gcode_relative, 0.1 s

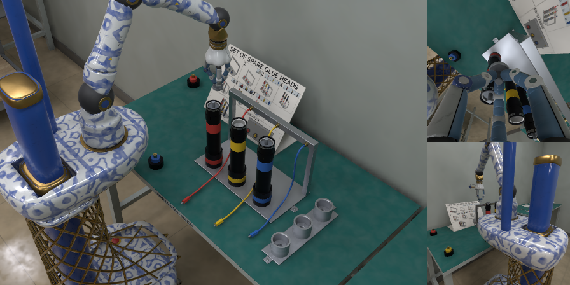R 490 -97 1055, 0 1 -100, 38 -93 -1, 7, tips 0 -12 146, 11 6 146, -9 6 147. Base. Camera -512 -1198 2132, 49 55 -68, 74 -67 0

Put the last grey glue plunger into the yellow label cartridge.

G91 G1 X-7.7 Y-24.5 Z4.8 A0.2 B0.0 C0.2 S0.0
